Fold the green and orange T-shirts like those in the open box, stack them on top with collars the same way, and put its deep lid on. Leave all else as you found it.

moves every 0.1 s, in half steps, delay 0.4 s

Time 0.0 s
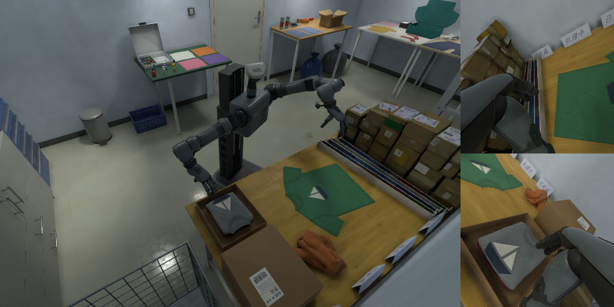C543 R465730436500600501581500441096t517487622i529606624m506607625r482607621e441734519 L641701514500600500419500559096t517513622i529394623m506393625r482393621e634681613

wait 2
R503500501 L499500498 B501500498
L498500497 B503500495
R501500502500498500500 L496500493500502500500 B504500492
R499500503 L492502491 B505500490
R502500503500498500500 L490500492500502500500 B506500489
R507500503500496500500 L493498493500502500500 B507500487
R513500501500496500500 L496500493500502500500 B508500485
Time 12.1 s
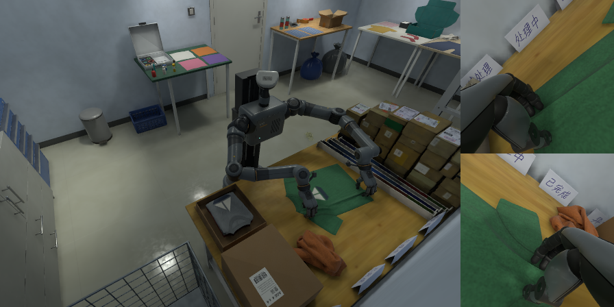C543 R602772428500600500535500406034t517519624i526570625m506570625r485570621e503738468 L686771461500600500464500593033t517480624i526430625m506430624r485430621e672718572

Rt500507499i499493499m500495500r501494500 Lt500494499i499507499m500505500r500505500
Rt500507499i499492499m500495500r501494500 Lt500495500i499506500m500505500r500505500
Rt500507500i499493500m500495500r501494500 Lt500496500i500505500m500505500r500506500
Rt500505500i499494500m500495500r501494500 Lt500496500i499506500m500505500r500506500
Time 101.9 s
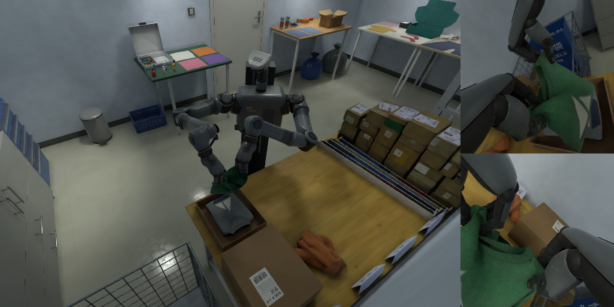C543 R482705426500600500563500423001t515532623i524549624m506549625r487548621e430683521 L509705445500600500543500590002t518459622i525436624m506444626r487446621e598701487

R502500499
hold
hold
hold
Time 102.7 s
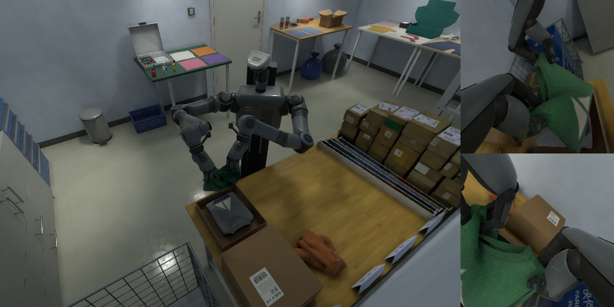C543 R474705429500600500559500419000t515532623i524549624m506549625r487548621e427683528 L501705447500600500549500587002t519459622i525436624m506444626r487446621e592701484

hold
hold
hold
hold
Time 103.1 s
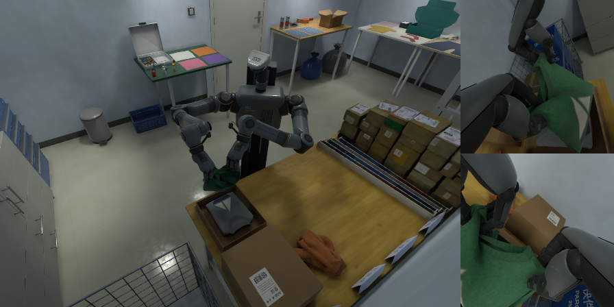C543 R474705429500600500559500419000t515532623i524549624m506549625r487548621e427683528 L501705447500600500548500587002t519459622i525436624m506444626r487446621e592701484

R502508499500498500500 L500510500500498500500
R502520496500496500500 L500520500500496500500
R505534492500492500500 L500532500500492500500
R505540490500490500500 L502540499500490500500
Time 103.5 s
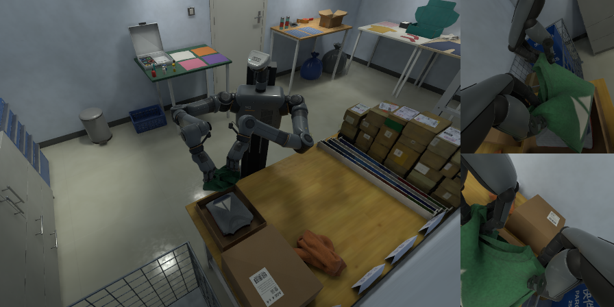C543 R474705429500600500559500419000t515532623i524549624m506549625r487548621e427683528 L501705447500600500548500587002t519459622i525436624m506444626r487446621e592701484

R506544487500490500500 L501544497500490500500
R508540486500490500500 L501542497500492500500
R509540487500490500500 L501540497500492500500
R508540486500490500500 L503540498500490500500
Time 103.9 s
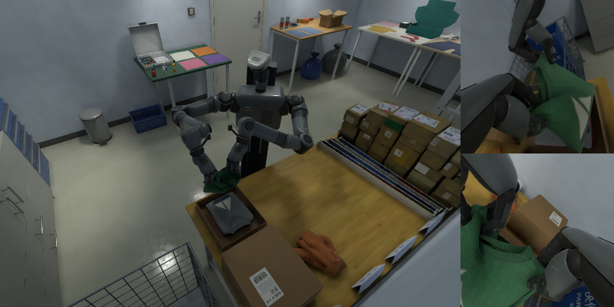C543 R474709428500600500561500421001t515532623i524549624m506549625r487548621e427685527 L501709447500600500545500589002t519459622i525436624m506444626r487446621e593703485

R509538485500490500500 L502538496500490500500
R509536485500492500500 L503536493500492500500
R508534483500498500500 L507536489500498500500
R510532482500504500500 L513534483500504500500
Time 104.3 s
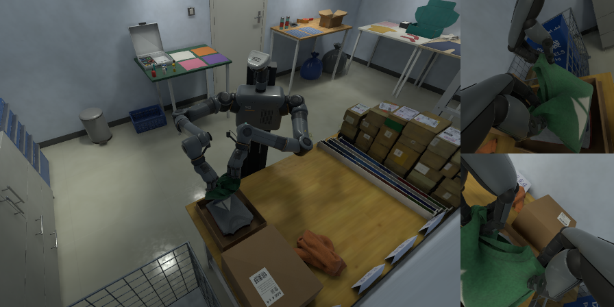C543 R476719426500600500567500426001t515532623i524549624m506549625r487548621e429690524 L501719446500600500539500592002t518459622i525436624m506444626r487446621e593708486

R511532479498506501500 L517534475502506499500
R512532478498506501500 L519532469500506500500
R511530476500506500500 L519530469500506500500
R511528476500506500500 L520530471500506500500
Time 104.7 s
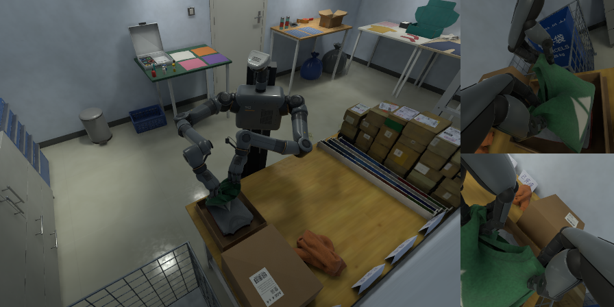C543 R478727422500600500571500429001t515532623i524549624m506549625r487548621e432693521 L502727444500600499534501594002t518459622i525436624m506444626r487446621e594711487

R510526475500506500500 L521528470500506500500
R512526474500506500500e521506480 L520526468500506500500
R514526473498506501500e521504480 L520526468500506500500
R513526475 L521526470500506500500
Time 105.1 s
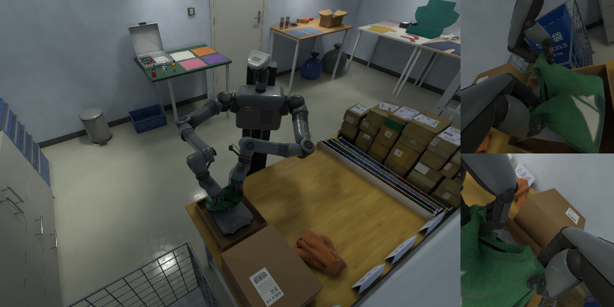C543 R481734417500600500568500426001t515532623i524549624m506549625r487548621e435696518 L506734439500600500538500593002t518459622i525436624m506444626r487446621e598714488

R511528476500504500500 L520528471500506500500
R511530479500506500500 L516532473500506500500e513502501
R509532480 L516534476500504500500
R509534480499504498500 L517534478500504500500
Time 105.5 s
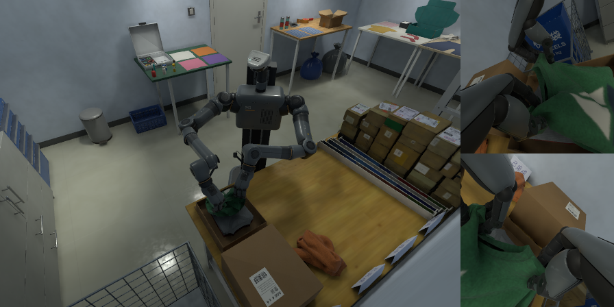C543 R483740412500600500564500423001t515532623i524549624m506549625r487548621e439698514 L510740432500600500542500591002t519459622i525436624m506444626r487446621e602716489

R510536482499504498500 L517536478500504500500
R508538486500504500500 L516536480500504500500
R506534487498504501500 L514536484500504500500
R504530488 L510532486500504500500
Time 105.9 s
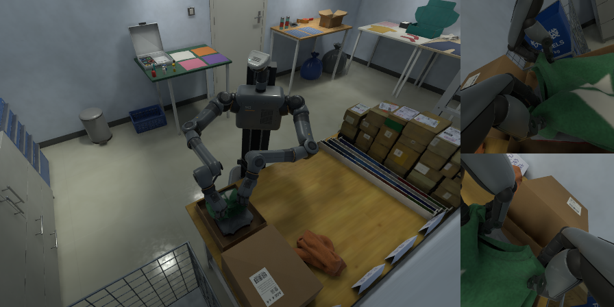C543 R486747407500600501562501421000t515532623i524549624m506549625r487548621e444701510 L513747426500600500545500589002t519459622i525436624m506444626r487446621e604717490

R504524491500502500500 L510524489
R501518494 L507518493
L505512497
hold
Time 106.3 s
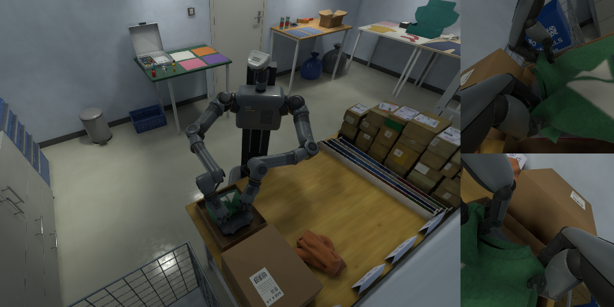C543 R488755403500600500559500419000t515532623i524549624m506549625r487548621e449704508 L516755422500600500548500588002t519458622i525436624m506444626r487446621e605719491

hold
R499508498
R499506498 L505504497
R501500497500500500500 L506498494
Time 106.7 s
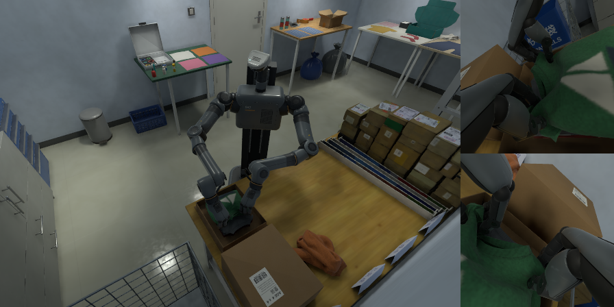C543 R489758402500600500558500419001t515532623i524549624m506549625r487548621e451705507 L517758421500600500549501587002t519458622i525436624m506444626r487446621e605720491

R501494494 L508492490
R502494492 L511492488
R502496492 L513496487
R501498494 L512500485
R501500494 L510502486
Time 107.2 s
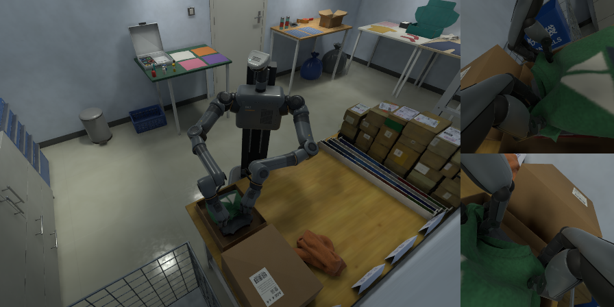C543 R489757402500600500558500419001t515532623i524549624m506549625r487548621e451705507 L517758421499600500549501587002t519458622i525436624m506444626r487446621e605720491

R501502494 L509502492
hold
hold
L503500498
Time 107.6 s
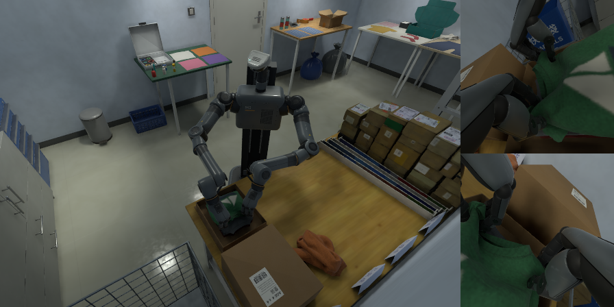C543 R490757401500600500558500419000t515532623i524549624m506549625r487548621e453705506 L519757418500600500549500587002t519458622i525436624m506444626r487446621e606719491

hold
hold
hold
hold
Rt504521493i499493497m500498497r499507501 Lt501486493i499507498m500506496r500495501
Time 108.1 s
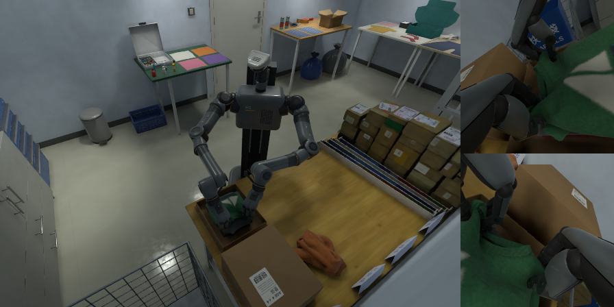C543 R490757400500600500558500419001t515532623i524549624m506549625r487548621e454705505 L520757417500600500549500587002t519458622i525436624m506444626r487446621e606719491

Rt502502498i501511501m500513500r499517502 Lt499507500i500496500m500491499r499489500
Rt501485501i502525501m500528502r498526501 Lt498524501i501488501m500484499r498478500
Rt500480501i502525499m500522500r498519500 Lt498528502i501487501m500480499r499484500
Rt500479500m500511498r499510499 Li501490501m500486499
Rt500486499i501508499m500507498r499507499 Lt500508500i500496500r499494499
Rt500491499 Lm500498500
Li500501500r500497500
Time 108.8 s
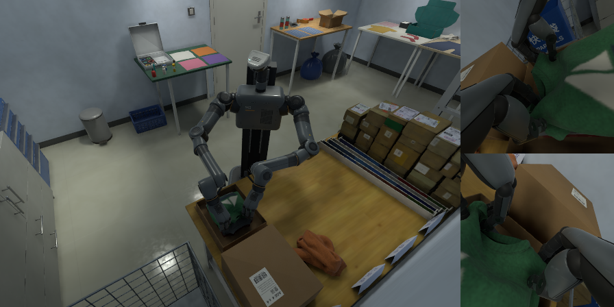C543 R490757400500600500558500419014t517531623i525561626m506562626r486564622e454705505 L520757417500600500549500587017t518466623i526430624m506435625r486434621e606719491

Rm500501500
Rt500500501
Rt501502501
Rt501503501
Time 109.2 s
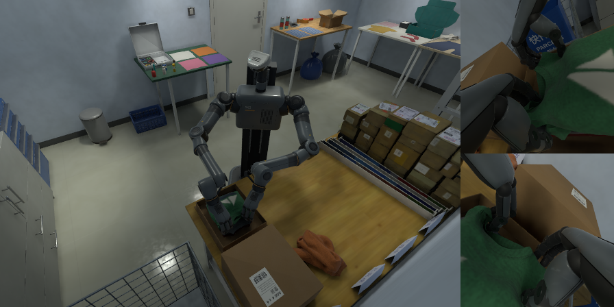C543 R490757400500600500558500419051t517510623i526578625m506578624r485577621e454705505 L521757417500600500549500587047t517485624i526421625m506422624r485422621e606719491

Rt501503500
R500498500t500503500 L500498500
R500496500t500503500
Rt500503500 L500496500
R501496502
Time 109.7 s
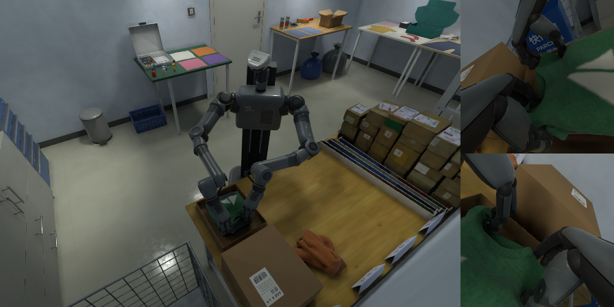C543 R490757400500600500558500419051t517511624i526579625m506579624r485578621e454705505 L520757417500600500549500587047t517485623i526422625m506421624r485421621e606719491

R501496502 L500494500
R500494500 L501494502
R500492500 L500492500
R500490500 L500492500
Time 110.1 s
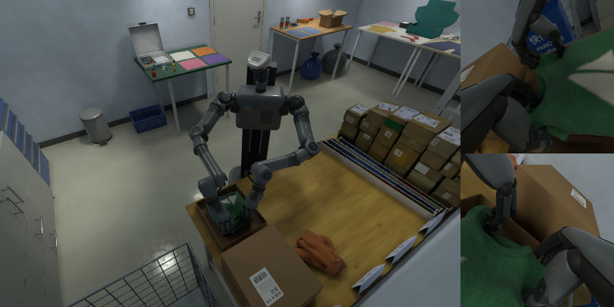C543 R490756400500600500558500419048t517514623i526579625m506579624r485578621e454705505 L520757417500600500549500587047t517485623i526422625m506421624r485421621e606719491

R500488500 L498488501
R500480500 L498480501
R500470500 L500470500
R501454502 L501456502
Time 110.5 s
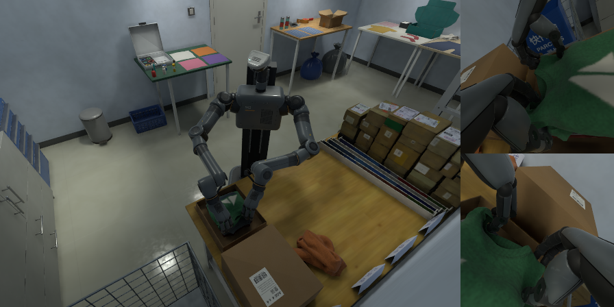C543 R490755400500600500558500419047t517515623i526579625m506579624r485578621e453704505 L520755417500600500549500587047t517485623i526422625m506421624r485421621e606718491

R501444502e492470498 L501444502e503472489
R498444501 L504444502500498500500
R499452503 L505450504500496500500
R500458504 L508456509500494500500
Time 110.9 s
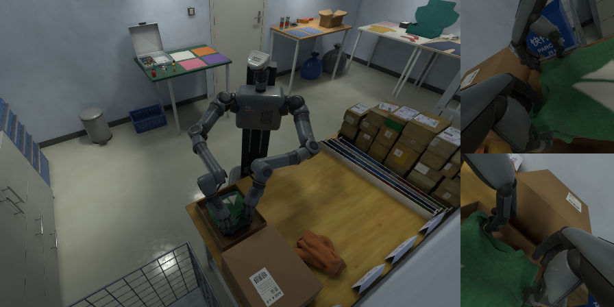C543 R490750400500600500558500419047t517515623i526579625m506579624r485578621e453702505 L520750417500600500549500587047t517485623i526422625m506421624r485421621e606717490

R499458506 L517458513500492500500
R499458510 L525460522500492500500
R500462514 L532464529502492499500
R496466517 L538466535502490499500
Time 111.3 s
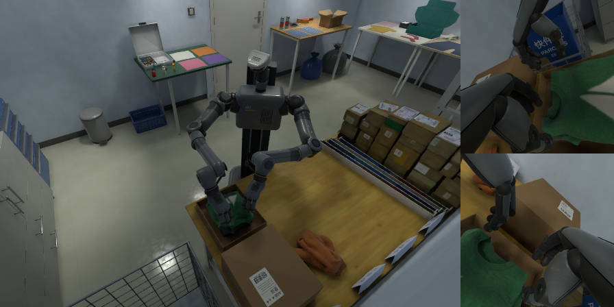C543 R490738400500600500558500419047t517515623i526579625m506579624r485578621e451697505 L521738418500600500547500588047t517485623i526422625m506421624r485421621e607712488

R497468518 L543468539500490500500
R496472519 L551472544500492500500
R497476521 L556476548502492499500
R495482522 L555482546502492499500e552498519
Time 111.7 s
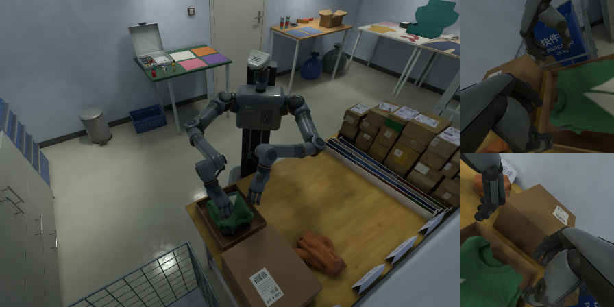C543 R490730403500600500558500419047t517515623i526579625m506579624r485578621e449694506 L527730423500600500541500591047t517485623i526422625m506421624r485421621e612710489

R497488521 L548488543502494499500
R496492517 L539492537502496499500
R497496511 L528496525500496500500
L516500514
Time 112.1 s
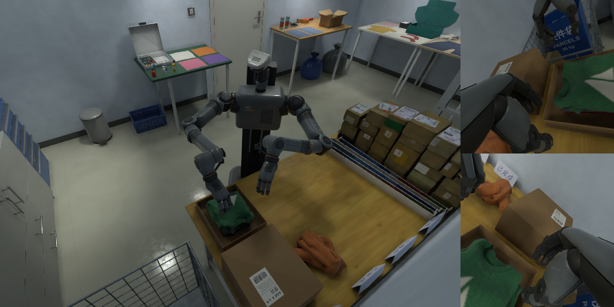C543 R489724407500600500558500419047t517515623i526579625m506579624r485578621e445692509 L538724433500600500535501594047t517485623i526422625m506421624r485421621e622711492

hold
R500500500
hold
hold
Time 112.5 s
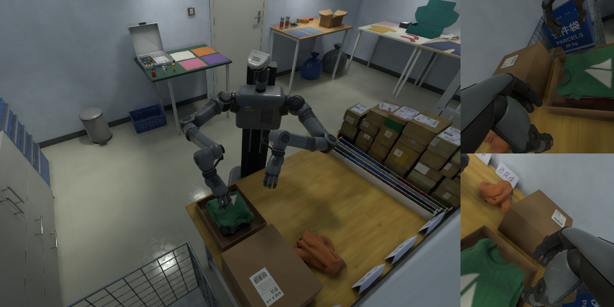C543 R488723410500600500558500419047t517515623i526579625m506579624r485578621e441692511 L546723440499600499531501595047t517485623i526422625m506421624r485421621e630711496

B500500506
B500500517
B500500531
R504500500 L504500500 B500500544
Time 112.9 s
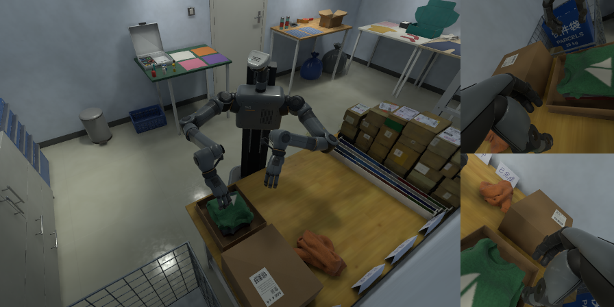C543 R488723410500600500558500419047t517515623i526579625m506579624r485578621e441692511 L546723440500600500531500595047t517485623i526422625m506421624r485421621e631711497

R507500500 L506500499500500500500 B500500554
B500500563
R503498501 L501498502 B500500569
L501498502 B500500573
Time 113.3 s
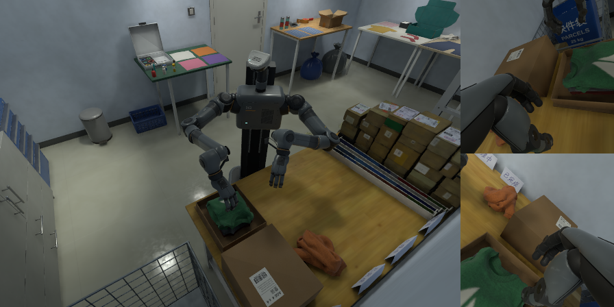C543 R498723407501600500563500422047t517515623i526579625m506579624r485578621e445692507 L554723440500600500526500597047t517485623i526422625m506421624r485421621e635711501

R503500501 B500500575
B500500576
B500500574
B500500569
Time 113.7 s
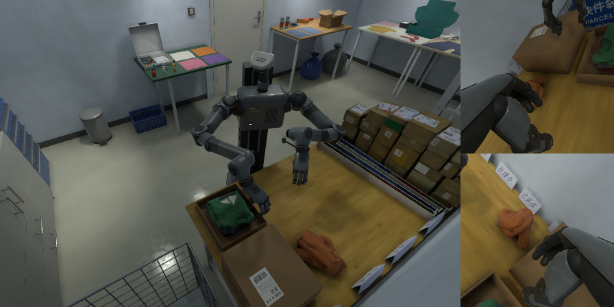C543 R534723402500600500577500436047t517515623i526579625m506579624r485578621e461692490 L583723445500600500506500600047t517485623i526422625m506421624r485421621e649711518

B500500562
R497498499 B500500553
B500500542
R496500500 L497500499 B500500530
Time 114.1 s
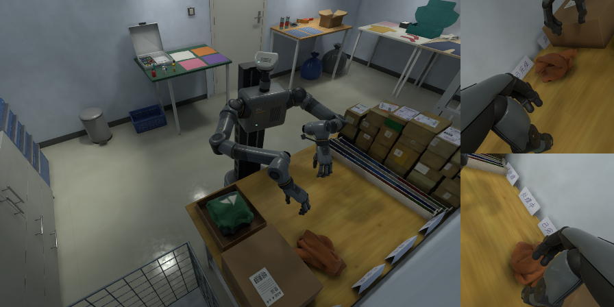C543 R576723404500600500589500455047t517515623i526579625m506579624r485578621e484692473 L613723457500600500484500599047t517485623i526422625m506421624r485421621e661711544

R494500499 B500500518
hold
R496500498 L496498498
R497500499
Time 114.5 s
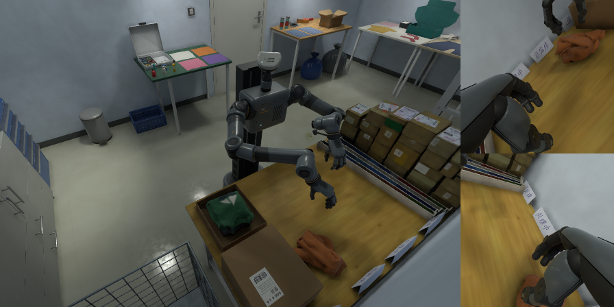C543 R603723411500600500595500469047t517515623i526579625m506579624r485578621e504692465 L632723469500600500469500595047t517485623i526422625m506421624r485421621e666711564

hold
hold
hold
R491502489498504501500
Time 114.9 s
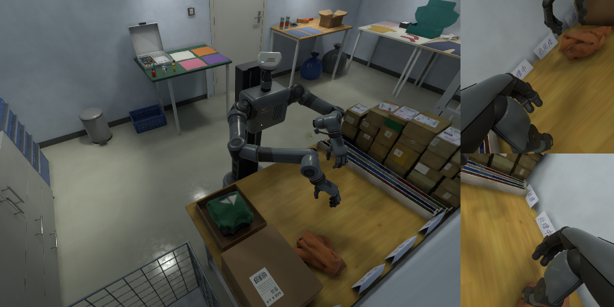C543 R606723412500600500596500471047t517515623i526579625m506579624r485578621e507692463 L633722471500600500467500594047t517485623i526422625m506421624r485421621e666711568

R479504478496510500500
R468508464494518501500
R461514456492522503500
R460518454492522503500
